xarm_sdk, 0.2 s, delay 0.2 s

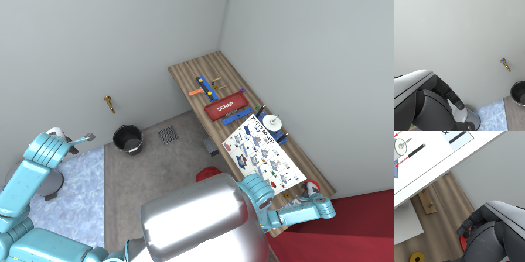R -95 -618 113, -1 2 -100, 49 -87 -2, 33, tips 16 14 125, 15 80 126, 7 43 75. L 459 263 485, 3 1 -100, -94 -34 -3, 14, tips 15 -26 124, 15 -67 125, 7 -43 74. Base. Camera 62 31 1107, 38 -27 -88, -46 -88 8
right.set_servo_cartesian([-94.7, -618.3, 112.7, -178.8, -0.3, 29.0])
right.set_gripper_position(294)
right.move_thumb(15.5, 13.6, 124.6)
right.move_index(14.9, 80.4, 125.8)
right.move_middle(6.5, 43.0, 74.5)
left.set_servo_cartesian([458.8, 263.1, 484.9, -178.1, 0.1, -70.0])
left.set_gripper_position(121)
left.move_thumb(15.3, -26.4, 124.2)
left.move_index(15.2, -66.8, 125.0)
left.move_middle(6.6, -43.4, 74.2)
base.move(0.0, 0.0, 0.0)

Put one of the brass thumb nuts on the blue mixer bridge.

right.set_servo_cartesian([-93.6, -593.3, 72.8, -179.4, -0.2, 31.6])
right.set_gripper_position(295)
right.move_thumb(15.6, 13.6, 124.6)
right.move_index(14.8, 80.6, 125.8)
right.move_middle(6.5, 43.0, 74.6)
left.set_servo_cartesian([458.8, 263.3, 484.9, -178.1, 0.1, -70.0])
left.set_gripper_position(120)
left.move_thumb(14.9, -26.2, 124.2)
left.move_index(15.1, -66.7, 124.9)
left.move_middle(6.6, -43.5, 74.4)
base.move(0.1, 0.0, 0.0)
